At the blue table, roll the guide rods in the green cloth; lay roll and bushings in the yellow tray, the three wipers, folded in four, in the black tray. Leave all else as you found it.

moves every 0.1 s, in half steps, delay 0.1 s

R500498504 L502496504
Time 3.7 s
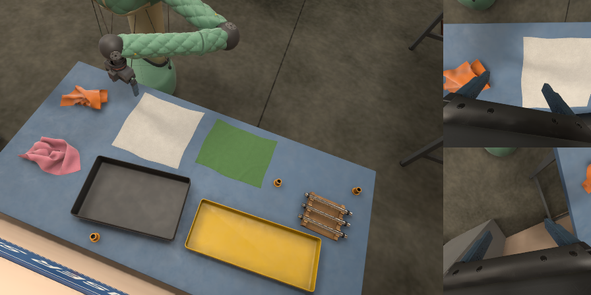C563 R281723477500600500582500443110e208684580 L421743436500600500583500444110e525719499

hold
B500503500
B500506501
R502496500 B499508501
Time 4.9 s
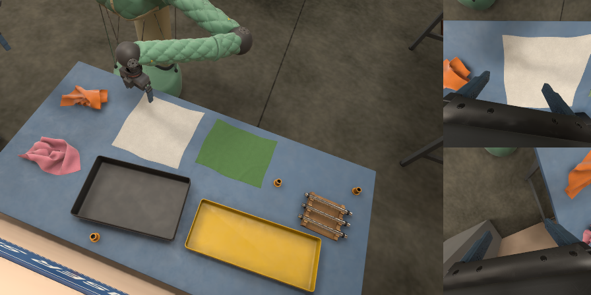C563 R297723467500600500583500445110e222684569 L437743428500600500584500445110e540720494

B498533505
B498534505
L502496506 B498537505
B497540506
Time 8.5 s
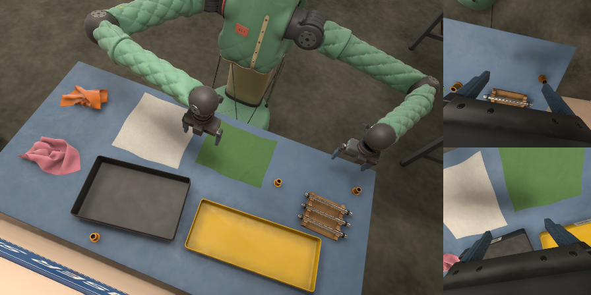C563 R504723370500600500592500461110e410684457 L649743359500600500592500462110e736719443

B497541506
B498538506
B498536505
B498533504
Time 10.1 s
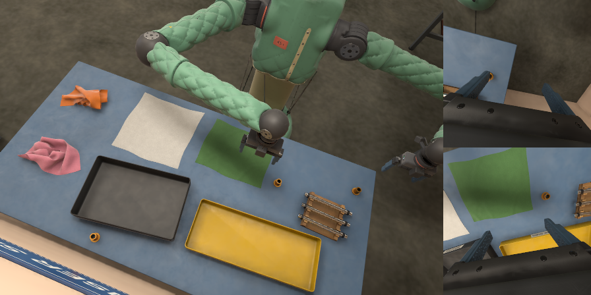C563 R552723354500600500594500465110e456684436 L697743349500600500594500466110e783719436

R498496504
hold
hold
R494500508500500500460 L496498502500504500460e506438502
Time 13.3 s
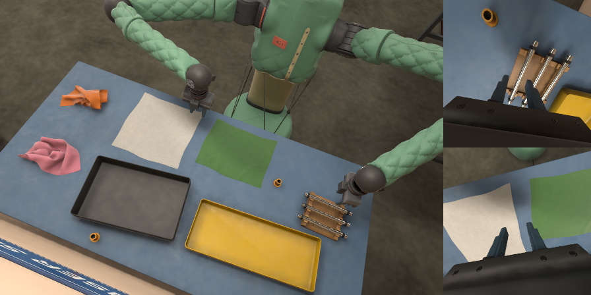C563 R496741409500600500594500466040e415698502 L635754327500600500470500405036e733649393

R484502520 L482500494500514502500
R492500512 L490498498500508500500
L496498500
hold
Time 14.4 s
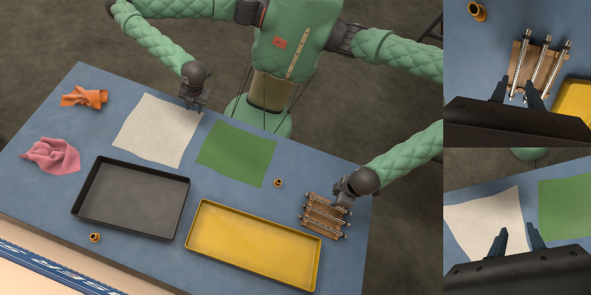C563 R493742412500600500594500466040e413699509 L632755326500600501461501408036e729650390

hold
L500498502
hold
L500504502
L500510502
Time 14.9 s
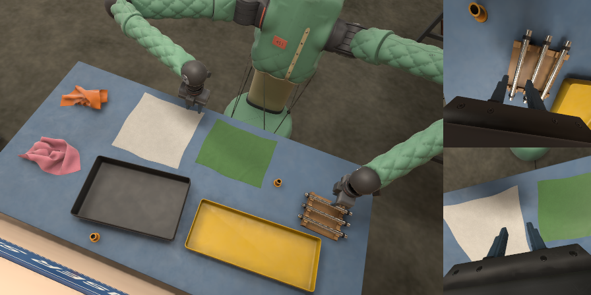C563 R493742412500600500594500466040e413699509 L632755326500600501461500408036e729650391

L500524502498500500500
L500536500
L500542500
L500542500
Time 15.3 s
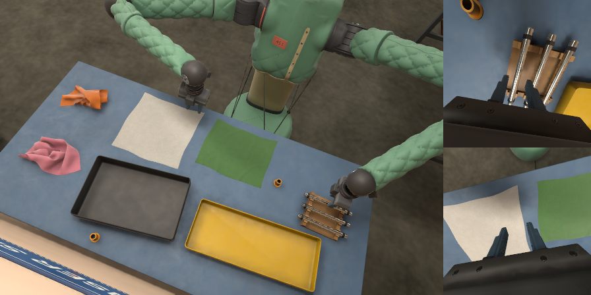C563 R493742412500600500594500466040e413699509 L632761326500600500461500408036e728651389

L500538502
L500528502
L500518502
L502510502
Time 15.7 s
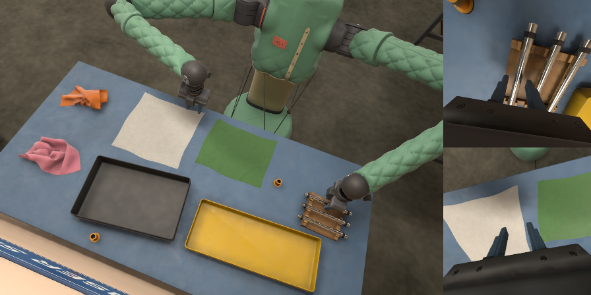C563 R493742412500600500594500466040e413699509 L632769325500600500461500408036e726654386

L502502502
hold
hold
L500498502500500500464
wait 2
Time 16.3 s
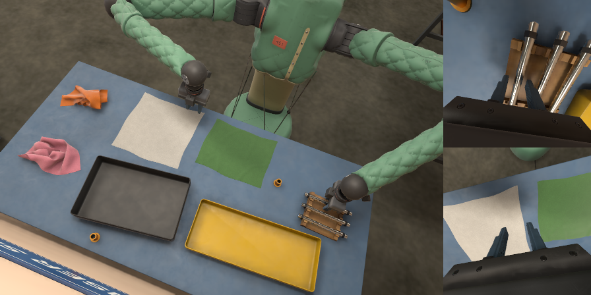C563 R493742412500600500594500466040e413699509 L632770325500600500461500408036e726655386

hold
hold
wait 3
L502486502
L502474502
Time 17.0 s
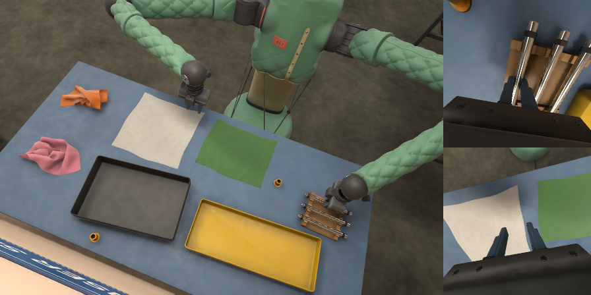C563 R493742412500600500594500466040e413699509 L632770325500600500461500408016e726655386

L500454502
L500436502
L498428506
R500498502 L498428510
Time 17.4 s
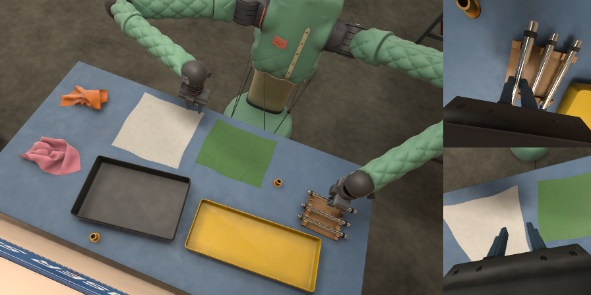C563 R493742412500600500594500466040e413699509 L632760325500600500461500408016e728652388

L496432514
L494432516
L492432518
L492434520
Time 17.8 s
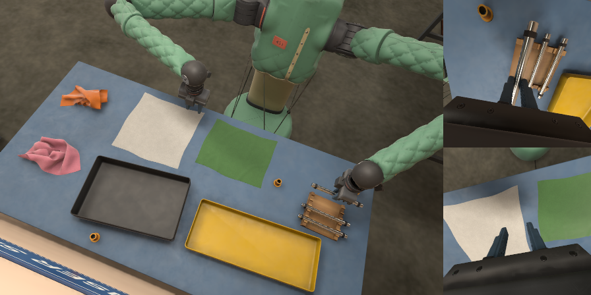C563 R493742412500600500594500466040e413699509 L630745329500600500461500408016e730645394

L494444518
L494454516
L496468510
L498478506
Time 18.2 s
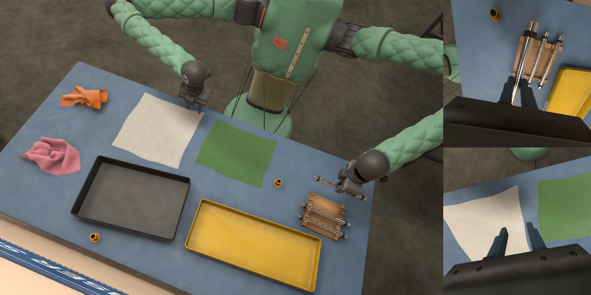C563 R493742412500600500594500466040e413699509 L629736332500600500461500408016e731642396

hold
hold
hold
L502494502
L504494502
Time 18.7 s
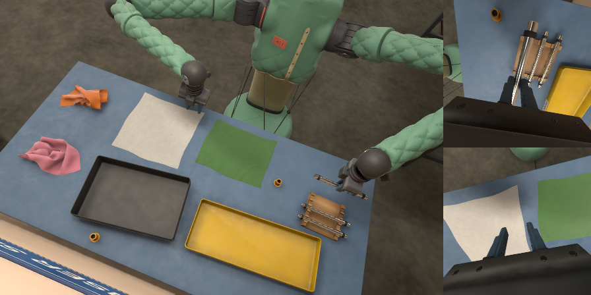C563 R493742412500600500594500466040e413699509 L629735332500600500461500408016e731641397

L506492502
L510492502
L514490502498498500500
L518490502
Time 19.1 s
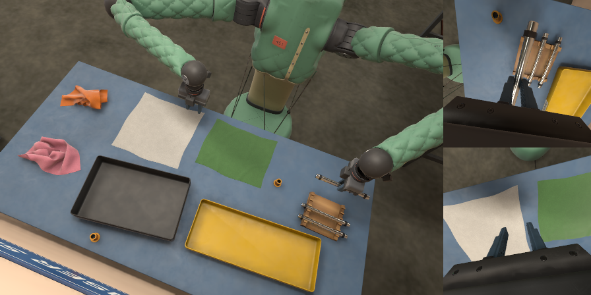C563 R493742412500600500594500466040e413699509 L630734332500600500461500408016e732642398

L520488502500496500500
L524486504
L528486504500496500500e504496506
L530484504500494500500e506494510
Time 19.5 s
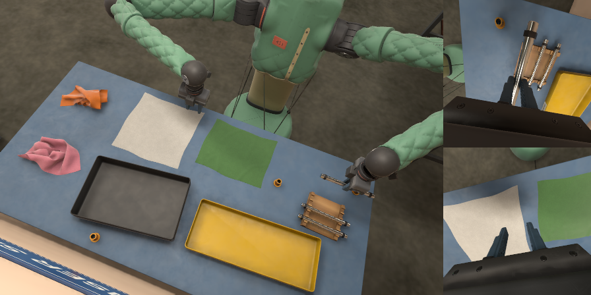C563 R493742412500600500594500466040e413699509 L635733332500600500463500407016e736642400

Re502496494 L532484504500494500500e508498510
L536484504500494500500e512500510
L538482506500494500500e512498512
L540482507500494498500e514498514
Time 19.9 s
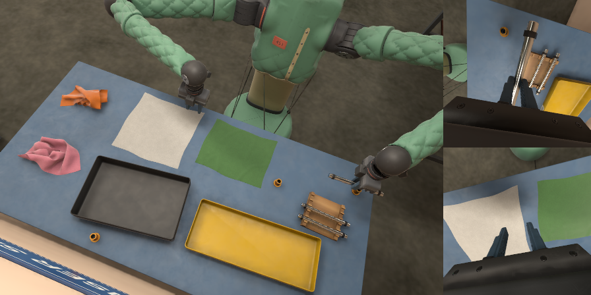C563 R493742412500600500594500466040e413698509 L642730333500600500468499405016e741642405

L542484509500494498500e516500514
L542482509500494500500e520500518
L544482511500492500500e520500520
L546484513500492500500e520502520
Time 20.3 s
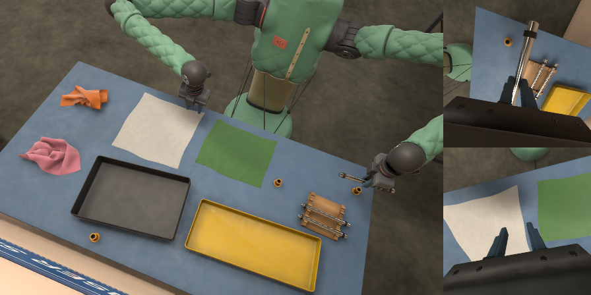C563 R493742412500600500594500466040e413698509 L651727334500600500472500404016e747642411

L548482513500492500500e520502522
L548484515500492498500e522502522
L548486517500492498500e522504522
L546486519500492500500e520504522
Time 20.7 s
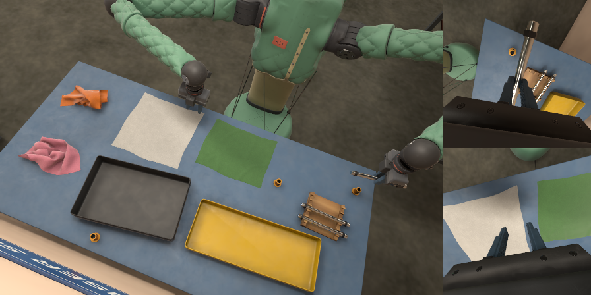C563 R493742412500600500594500466040e413699509 L661725337500600500478500402016e754644418

L548488519500490500500e522506524
L546490519500490498500e524508524
L546492523500492498500e522510524
L544494525500492500500e522512524
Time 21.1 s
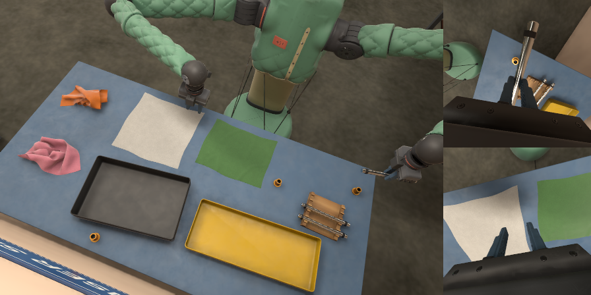C563 R493742412500600500594500466040e413698509 L671724340500600499485499401016e761646426

L542494525500492500500e522512524
L540496525500492500500e520512522
L538498526500492498500e520514522
L536500526500494498500e520516520
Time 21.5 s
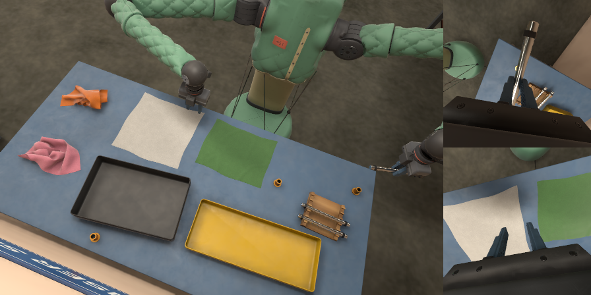C563 R493742412500600500594500466040e413698509 L680724345500600499491499400016e769651433

L534502528500494500500e520518522
L532504528500494500500
L528506530500494498500
L524508530500494498500
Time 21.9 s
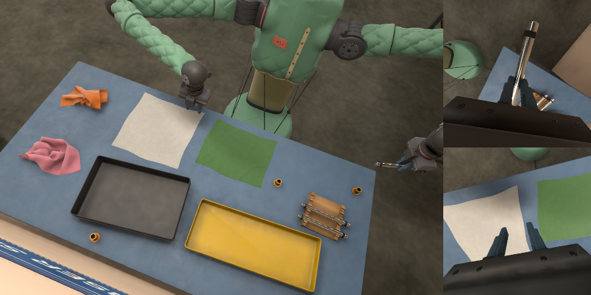C563 R493742412500600500594500466040e413699509 L687726351500600499495499400016e775657440

L520510528500496500500e518530512
L514512530502498500500e518536508
L512514532502496500500e518544506
L506516530e516550500
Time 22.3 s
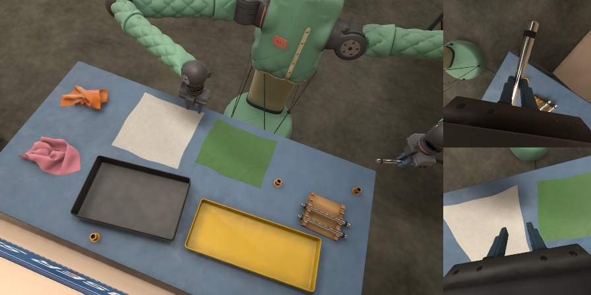C563 R493742412500600500594500466040e413698509 L691729356500600500498500400016e780664445

L500516530e516558496
L496514528e514566490
L492514526e512574484
L490512524500502500500e510576482
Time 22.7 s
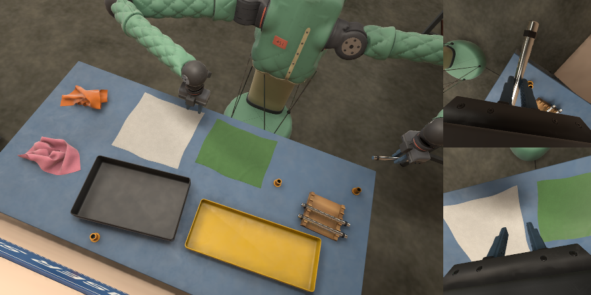C563 R493742412500600500594500466040e413699509 L691734362500600500499500400016e784675447

L486512522500504500500e506580476
L484510522500504498500e504578474
L482508520500504498500e500572472
L480508518500504500500e498570472
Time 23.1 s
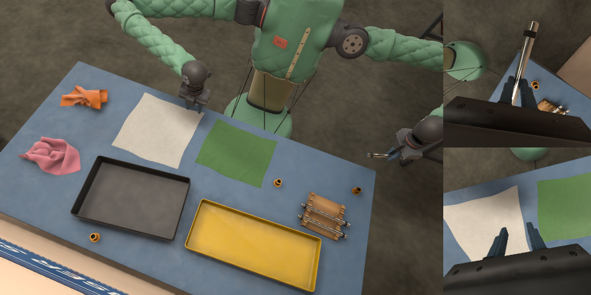C563 R493742412500600500594500466040e413698509 L688737366500600500497500400016e786687446

L480506518500504500500e496566472
L476504518500504500500e494564468
L476504516500506500500e490558466
L474504516500506500500e488552468
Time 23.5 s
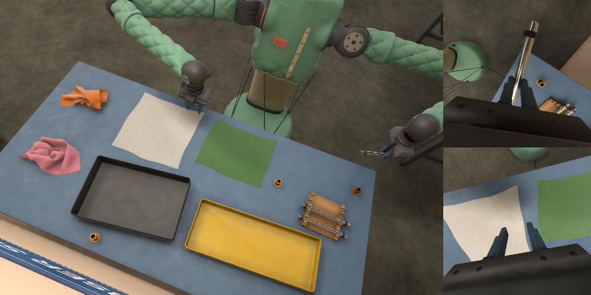C563 R493742412500600500594500466040e413699509 L683739369500600500494500400016e785697442

L472504516500506500500
L472500516500506500500
Re504502492 L470500516500506500500e484542464
L470498516500506500500
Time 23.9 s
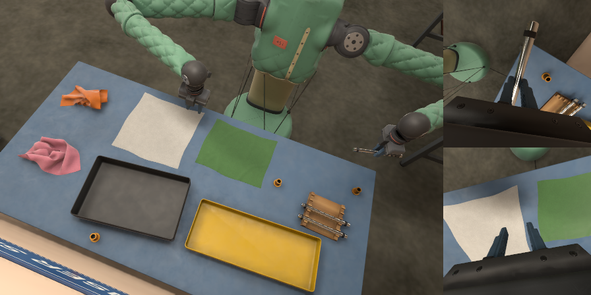C563 R493742412500600500594500466040e413699509 L677741372500600500489500401016e784704437

L470496516500508500500
Re504504494 L468498516500508500500e480530464
L470496514500508500500e482520464
L466494516500508500500e482518462
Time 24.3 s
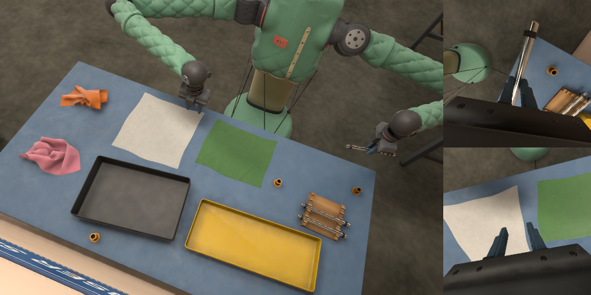C563 R493742412500600500594500466040e413699509 L671741374500600500485500401016e781709432

L466494516500508500500e480520462
L468490514500508500500e478516462
L472492516500508500500e482514468
L474492514500508500500e480510468
